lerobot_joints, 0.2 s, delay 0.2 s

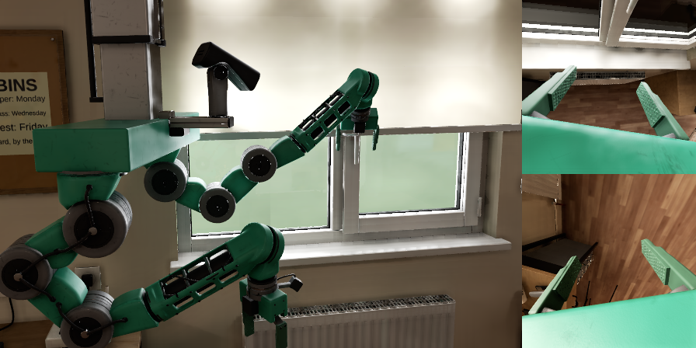R joints -14 -60 88 90 125 153 -90, 313 -121 973, 1 16 -99, 69 -72 -11, 104. L joints 11 63 57 12 69 159 -14, 560 493 1342, -1 59 -81, 100 2 1, 104. Torso joints 295. Base. Camera 415 -1169 1534, -10 98 -17, 100 10 -1
{"right_j1.pos": -13.6, "right_j2.pos": -59.7, "right_j3.pos": 87.6, "right_j4.pos": 89.7, "right_j5.pos": 125.5, "right_j6.pos": 153.1, "right_j7.pos": -89.7, "right_grip.pos": 100, "left_j1.pos": 11.4, "left_j2.pos": 62.7, "left_j3.pos": 56.7, "left_j4.pos": 12.2, "left_j5.pos": 69.2, "left_j6.pos": 159.5, "left_j7.pos": -13.8, "left_grip.pos": 100, "t1.pos": 295.4, "forward.pos": 0.0, "left.pos": 0.0, "turn_left.pos": 0.0}

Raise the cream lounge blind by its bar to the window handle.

{"right_j1.pos": -13.6, "right_j2.pos": -59.9, "right_j3.pos": 87.7, "right_j4.pos": 89.7, "right_j5.pos": 125.8, "right_j6.pos": 152.8, "right_j7.pos": -89.5, "right_grip.pos": 100, "left_j1.pos": 11.2, "left_j2.pos": 62.5, "left_j3.pos": 57.1, "left_j4.pos": 11.7, "left_j5.pos": 68.5, "left_j6.pos": 160.1, "left_j7.pos": -14.2, "left_grip.pos": 100, "t1.pos": 295.7, "forward.pos": 0.0, "left.pos": -0.1, "turn_left.pos": 0.0}
